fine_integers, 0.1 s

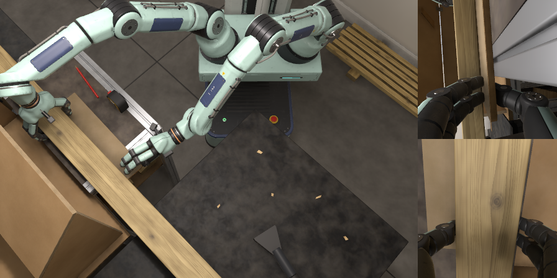R 474 -746 971, 0 0 -100, 71 -71 0, 88, tips 0 -57 177, 15 54 178, -15 54 178. L 621 -483 932, 51 -84 -19, -13 15 -98, 3, tips 0 12 176, 15 -13 178, -15 -14 178. Camera 961 -200 2164, -34 -1 -94, 0 100 -1
47418,-74572,97082,29000,12037,55,8843,0,-5735,17674,1517,5360,17795,-1517,5356,17795,62099,-48340,93234,-6339,21101,-17497,316,0,1207,17604,1517,-1312,17790,-1517,-1404,17820

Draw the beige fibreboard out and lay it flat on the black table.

47198,-74459,97924,29022,12050,20,7391,0,-2612,17195,1517,2557,17383,-1517,2551,17384,61788,-46580,93224,-7150,20628,-17629,0,0,-1479,16083,1517,1028,16662,-1517,1038,16675
